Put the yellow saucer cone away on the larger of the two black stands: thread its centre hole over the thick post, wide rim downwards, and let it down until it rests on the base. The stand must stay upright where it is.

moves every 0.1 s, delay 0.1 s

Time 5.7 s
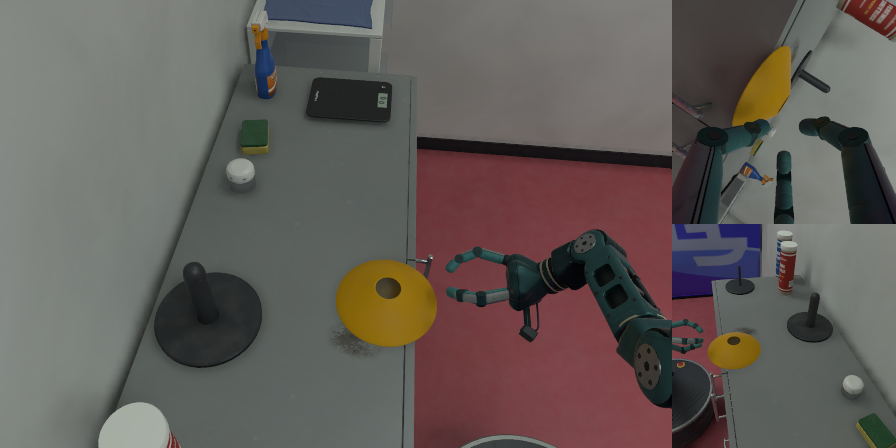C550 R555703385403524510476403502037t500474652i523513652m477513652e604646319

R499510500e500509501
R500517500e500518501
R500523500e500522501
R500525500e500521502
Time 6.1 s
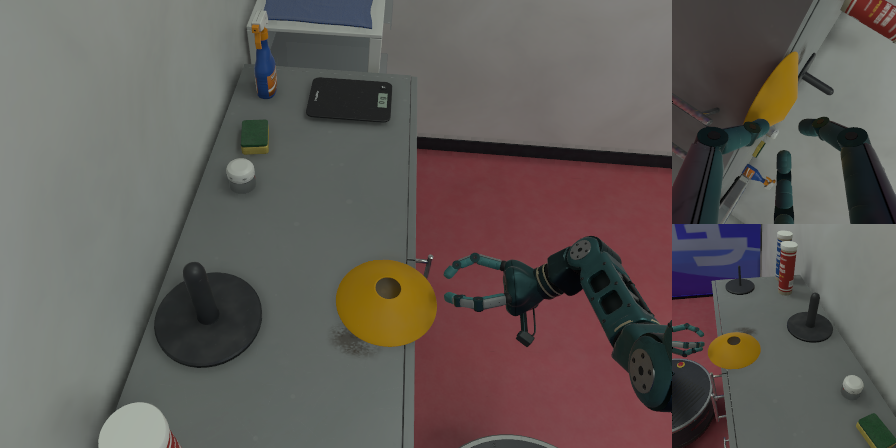C550 R555710385403524510476403502040t500472653i524514652m476514652e604653319

R500522500e500520502
R500517501e500519500
R500510501e500518497
hold
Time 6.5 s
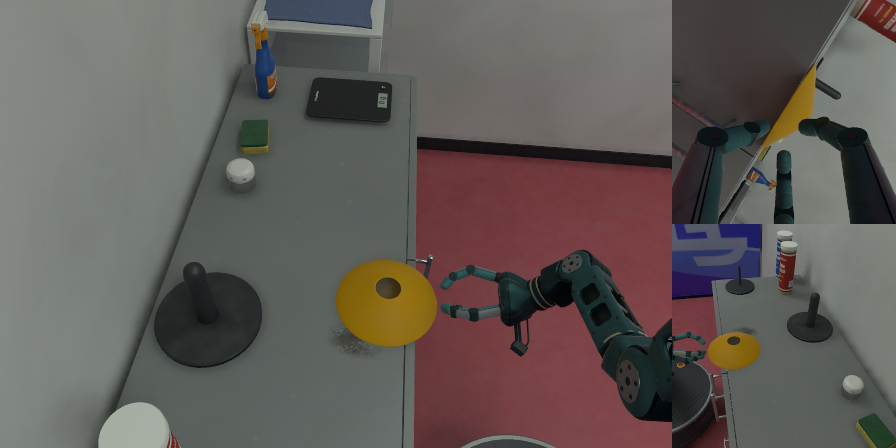C550 R555718385403524510476403502040t500472653i524514652m476514652e604661319

hold
hold
hold
hold
R493500501
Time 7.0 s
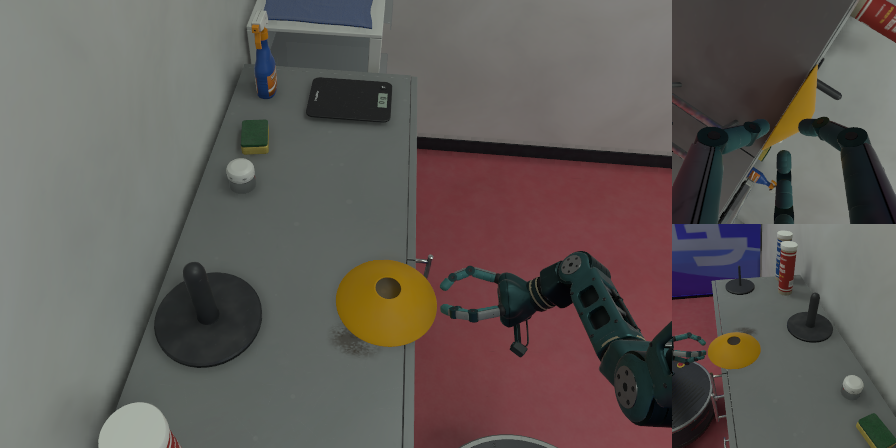C550 R555718385403524510476403502040t500472653i524514652m476514652e604661319

R485500501500500501500
R480500502
R479499503500500501500
R482498502500500502500
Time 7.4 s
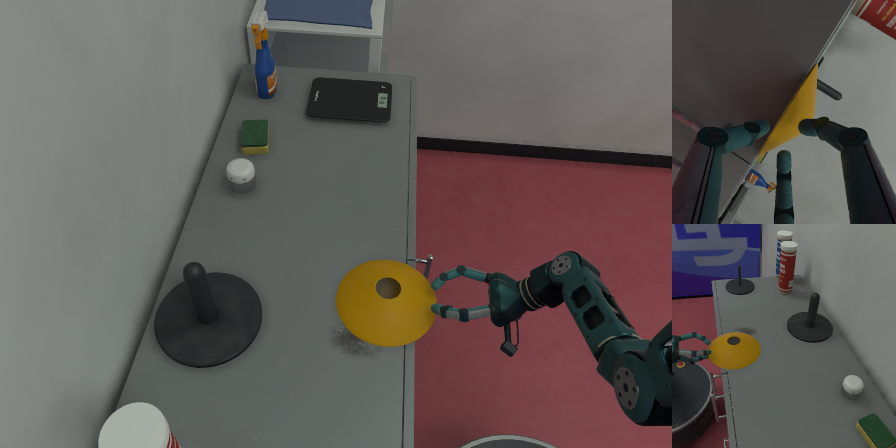C550 R548718386403523510477403502040t500472653i524514652m476514652e604661320

R486498501500500502500t500503500i498499500m502499500
R493499501500500503500t500505500i496498500m504498500
R499499500501500504500t500505500
R502498500501500505500t500505500i496498500m504498500
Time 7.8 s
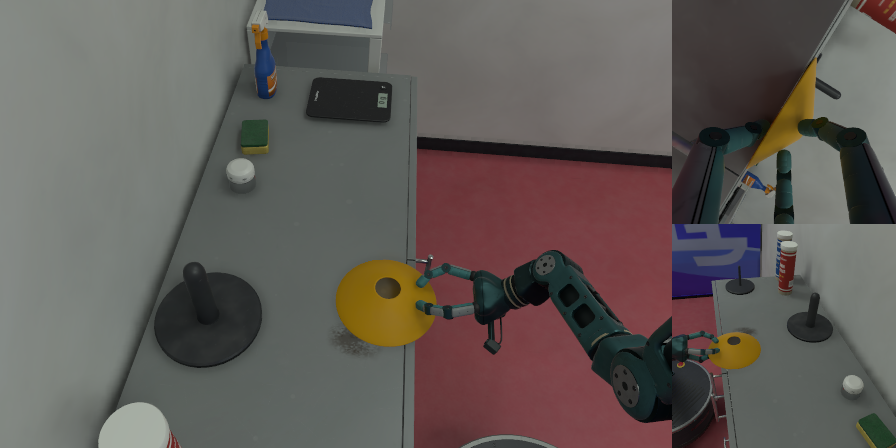C550 R544717386402519510481402502034t500475653i522513652m478513652e604661321

R502498499500500506500t500505500i496498500m504498500
R502498500501500508500t500505500i496498500m504498500
R502498500501500509500t500505500i496498500m504498500
R502497500501500510500t500505500i496498500m504498500
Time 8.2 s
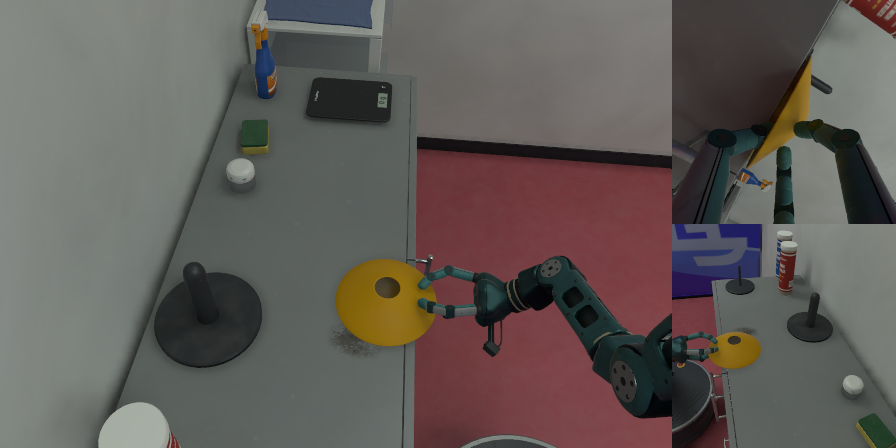C550 R544716386401508510492400501024t500481653i518510652m482510652e604661323

R502498500501500512500t500505500i496498500m504498500
R501499500501500512500t500506500i496498500m504498500
R501498500502500512500t500506500i496498500m504498500
R500495500502500512500t500506500i496497500m504497500
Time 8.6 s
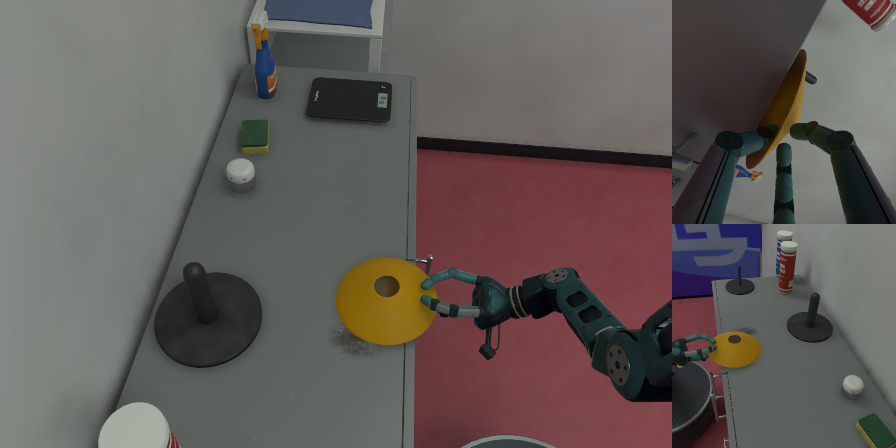C550 R545714386401491510509400499013t500488653i514508652m487508652e604661329

R499491500501500512500t500501500i495497500m504497500
R498487500501500511500t500506497i494496497m506496497
R497482499501500509500t500516491i482490488m518490488
R493472499501499508500t500525483i474485478m526485478
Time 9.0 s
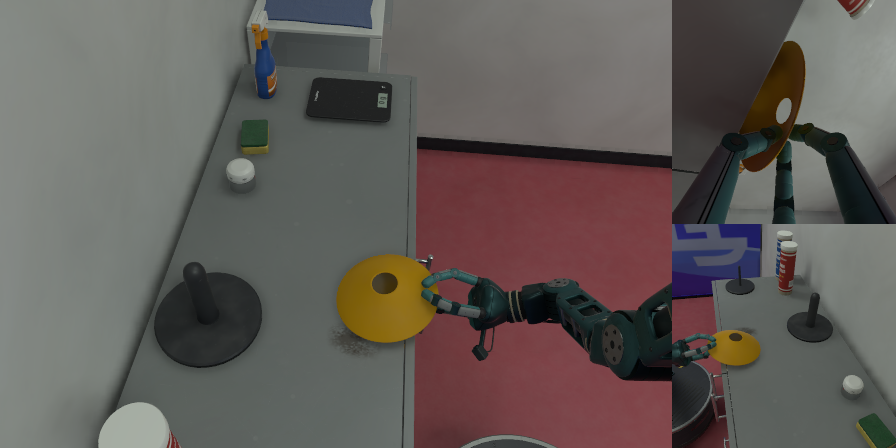C550 R545709386404473510526404497005t500490653i510506652m490506652e604660333

R490462498500499507500t500527481i473484477m527484477
R489459498500500507500i476486480m524486480
R490461498501500507500t500526482i477486481m523486481
R492469499501500505500i477486481m523486481
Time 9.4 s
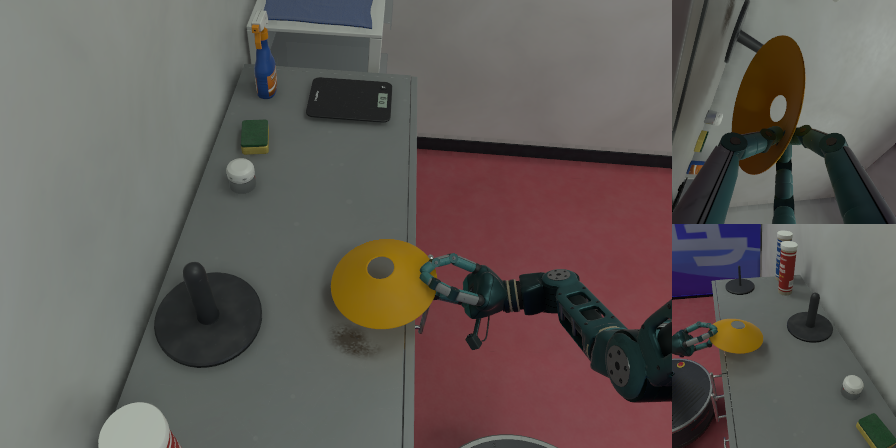C550 R541695386407465509535406496000t500490652i506504650m494504650e604661325

R495479500500500504500i478486481m522486481
R497490500i478485481m522485481
R499497500t500527482i478485481m522485481
Ri478485481m522485481
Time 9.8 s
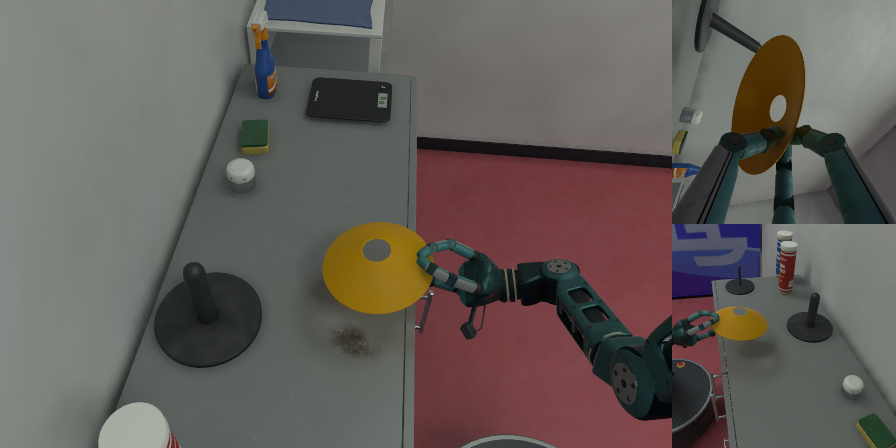C550 R538685385409460509540409496000t500490652i506504650m494504650e604661321

Ri478485481m521485481
R499500500i479484481m521484482
R493495499i479484482m521484482
R485490498i479484482m521484482
R475484497i479484482m521484482
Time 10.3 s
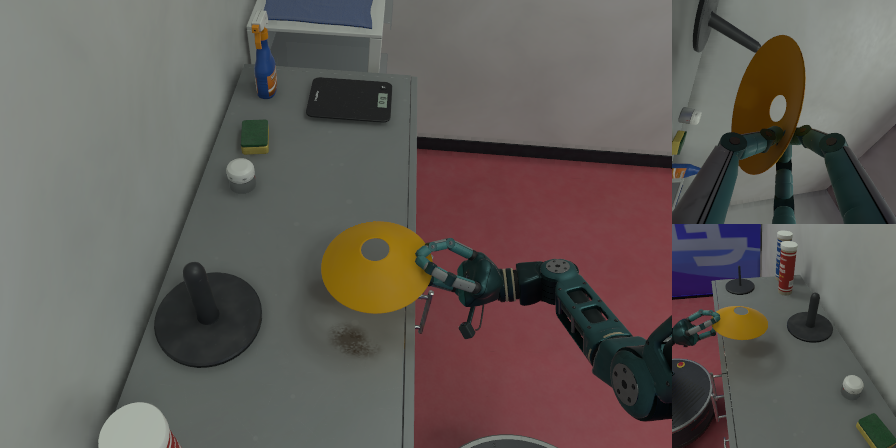C550 R536683385409459509540409496000t500490652i506504650m494504650e604661320

R468480496500500499500i479483482m520483482
R463477495i480483482m520483482
R459475495500500499500i480483482m520483483
R456476495i480483482m520483482
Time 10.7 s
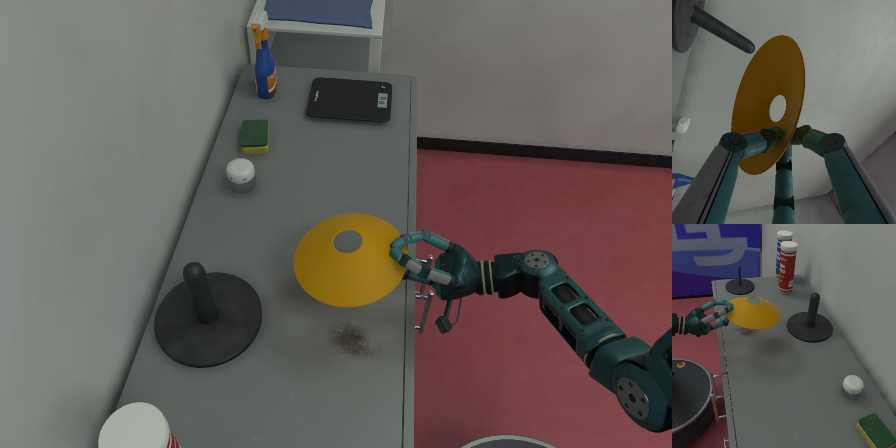C550 R524676384409460509540408496000t500490652i506504650m494504650e604661319

R455480495500500499500t500528481i480483482m520483482
R453484495i481483482m519483483
R452487494i481483483m519483483
R451492494i481483483m518483483
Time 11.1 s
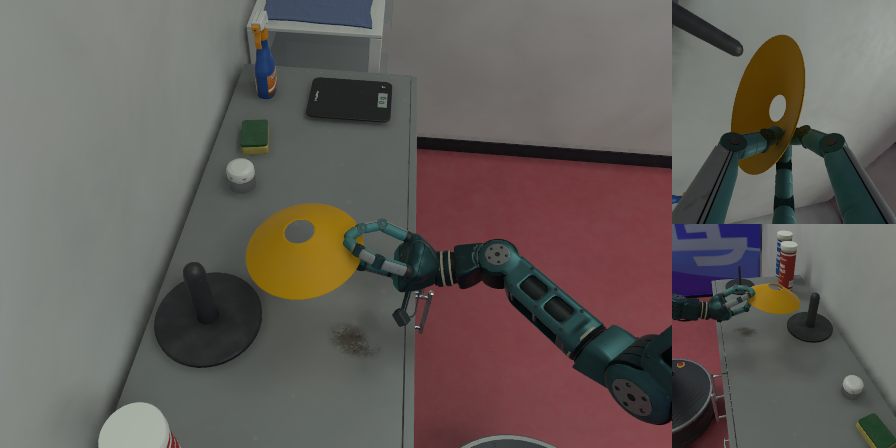C550 R501666381408461509539408496000t500490652i506504650m494503650e600661325

R450496494i482483483m518483483
R450498494500500499500i482483483m518483484
R450500494i482483483m518483483
R451503495i482482483m517483483
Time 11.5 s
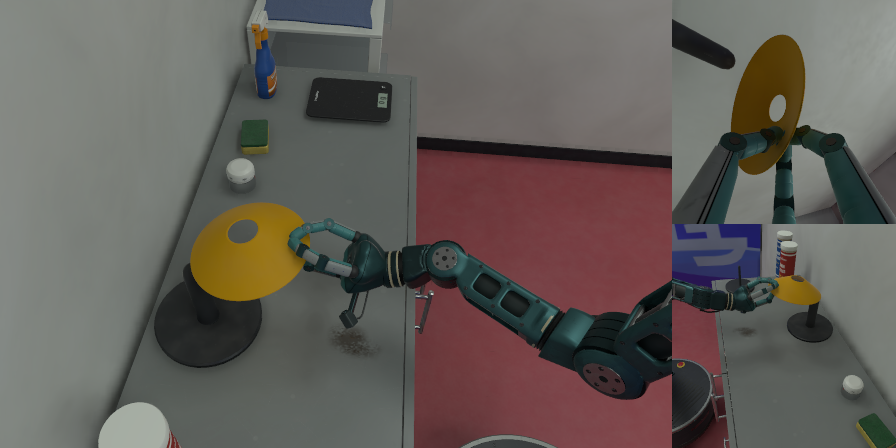C550 R480664378408461509539408496000t500490652i506504650m494503650e588659332

R455507495t500529480i483482483m517482484
R468516497500500497500i483482484m517482484
R482524498i483482484m517482484
R493523500500500497500i483482484m516482484
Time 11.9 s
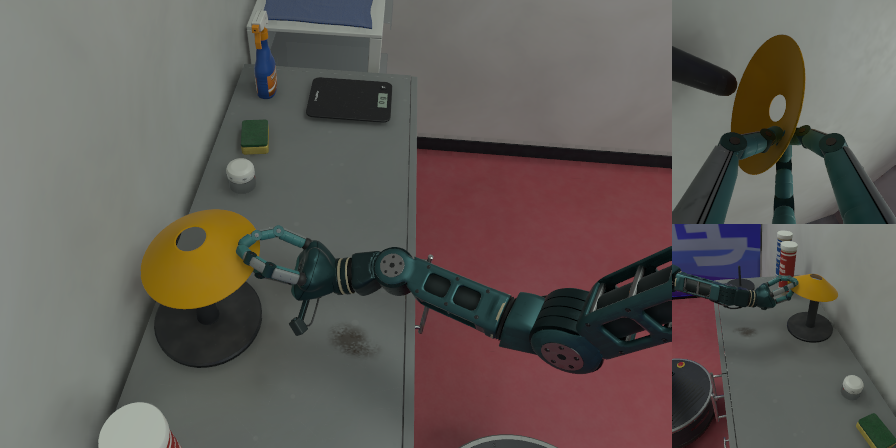C550 R463669376408463509537407496000t500490652i506504650m494503650e576655337

R498518500i483482484m516482485
R500510501i484482484m516482485
R500504500499500499500i484482485m516482485
R500500500i484482485m515482485
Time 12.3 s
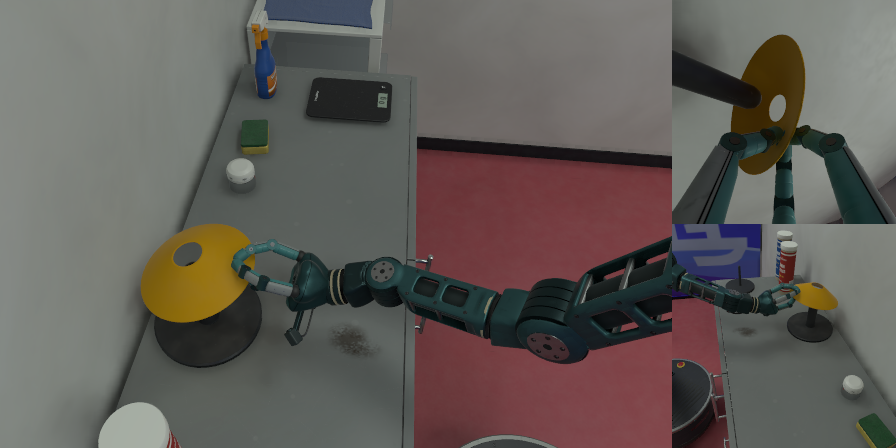C550 R462676376407464509535407496000t500490652i506504650m494504650e574654339

Rt500529479i484482484m515482485
Ri485482485m515482485
R500501500i485482485m515482485
R501508500500501499500i485482485m514482486
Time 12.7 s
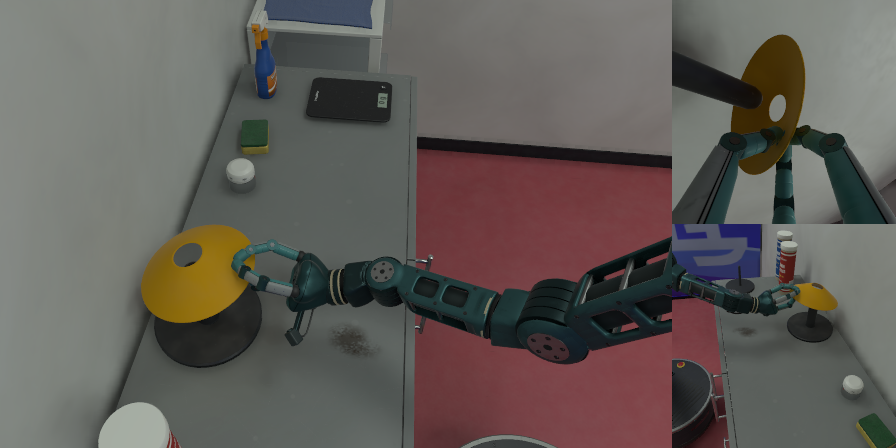C550 R462676376407465509535406497000t500490652i506504650m494504650e574654338

R501515499i485481485m514482486
R501519499500500498500i486481485m514481486
R500519500500500497500t500530479i486481486m514481486
R500518500500500495500i486481486m513481486
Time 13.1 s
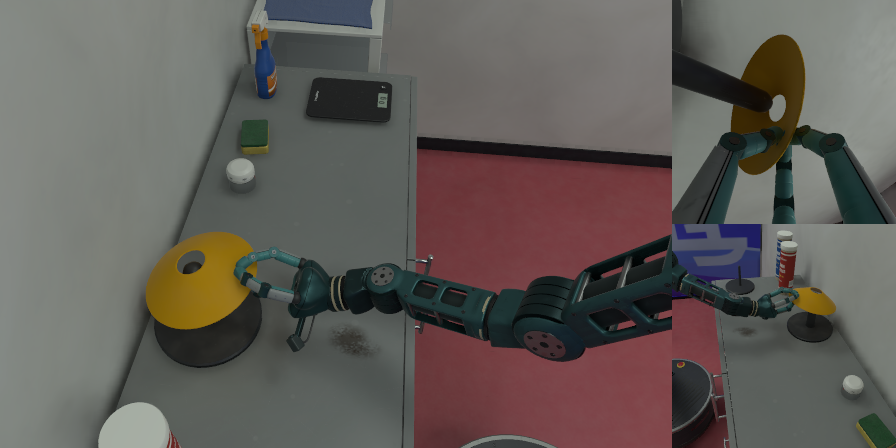C550 R462682376406467510533406496000t500490652i506504650m494504650e571653340

R501518500499500494500i486481486m513481487
R501518500499499491500i487481486m513481487
R501518500499499489500t500523485i488489490m512489491
R501516500499500489500t500508496i496495497m503495497
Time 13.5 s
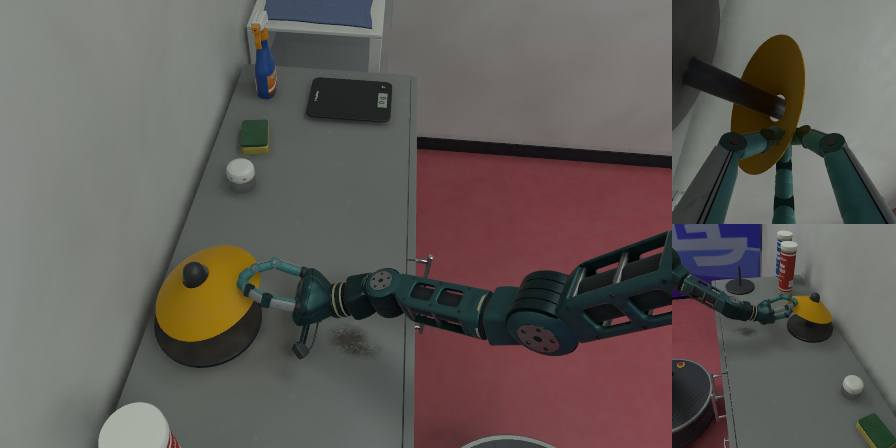C550 R463691376403478509522402498000t500490652i506504650m494504650e571652340

R500512500499501491500t500499500i501500500m499500500
R499509500499500490500t500499500i501501500
R498508500499500488500t500501500i500500499
R497508500498500485500t500501499i500500499m500500499
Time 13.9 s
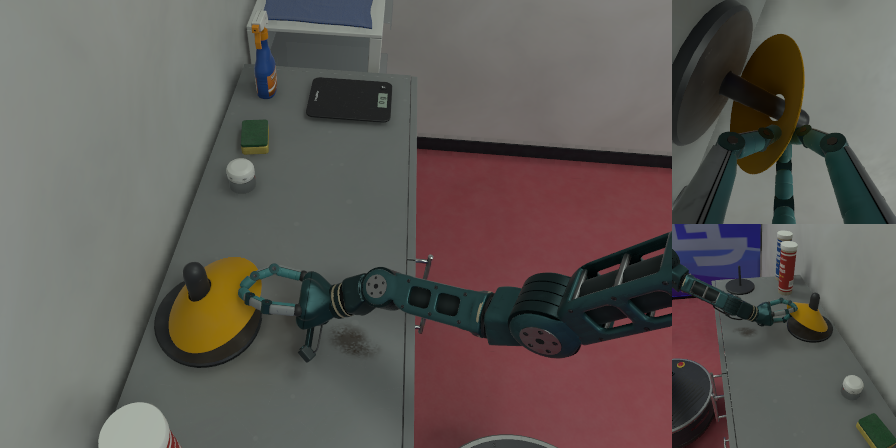C550 R463696376401491510509400499004t500487653i507504650m493504650e571653340

R496509500498500483500t500499499i502501500m498501500
R495508502498501483500t500492499i509505501m491505501
R494507502498501483500t500496499i507504502m493504502
R493507501499500483500t500493500i509505502m491505502
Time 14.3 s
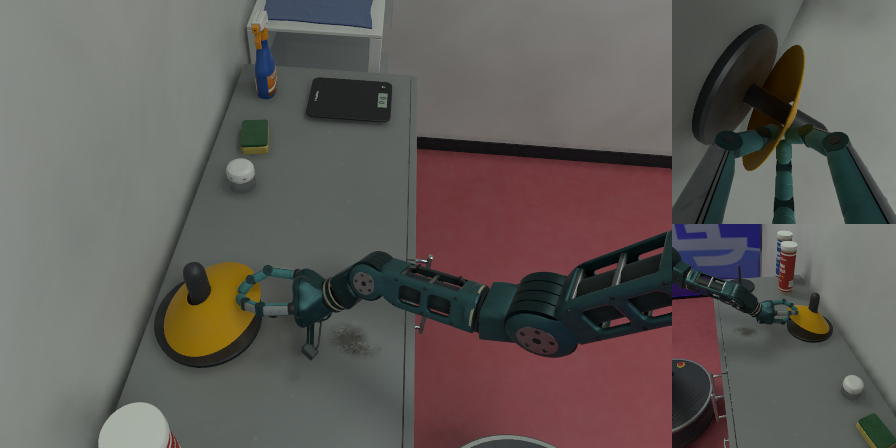C550 R461701376402518510482402502014t500483652i512507650m488507650e567651340

R493507501499500484500t500497500
R494507501498500485500t500492500i508505501m491505501
R494506500498500487500t500497501i504502501m496502501
R495505500499500489500t500493500i507504500m493504500
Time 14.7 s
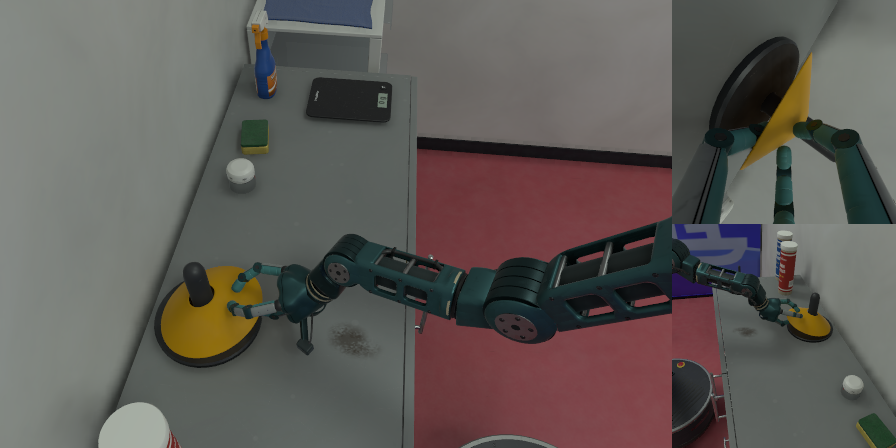C550 R458704376409541509460409504031t500476652i520512652m480512652e559645343

R497505500499500490500t500496500i505503500m496502500
R498505500499500492500t500492499i510506500m492505500
R498502500500500495500t500488499i513508500m488507500
R499501500500500497500t500489499i512507500m488507500
